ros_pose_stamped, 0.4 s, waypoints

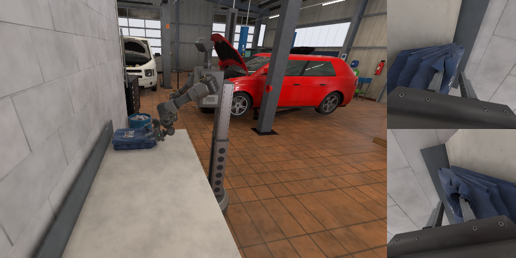R 572 -149 99, 93 28 -26, -26 -3 -97, 37. L 541 53 97, 96 3 -26, 26 2 97, 36. Base. Camera 335 1473 805, -12 -91 -40, -99 11 4
right_pose: {position: {x: 0.5719, y: -0.1493, z: 0.0990}, orientation: {x: -0.624, y: 0.489, z: -0.353, w: 0.497}}
right_gripper: {position: 0.0371}
left_pose: {position: {x: 0.5414, y: 0.0532, z: 0.0966}, orientation: {x: 0.548, y: 0.575, z: 0.434, w: 0.426}}
left_gripper: {position: 0.0365}
base: {forward: 0.0000, left: 0.0000, turn_left: 0.000}

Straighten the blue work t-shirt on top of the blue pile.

right_pose: {position: {x: 0.5718, y: -0.1489, z: 0.1011}, orientation: {x: -0.628, y: 0.490, z: -0.351, w: 0.493}}
left_pose: {position: {x: 0.5407, y: 0.0536, z: 0.0984}, orientation: {x: 0.546, y: 0.578, z: 0.429, w: 0.429}}
base: {forward: -0.0008, left: 0.0000, turn_left: 0.001}
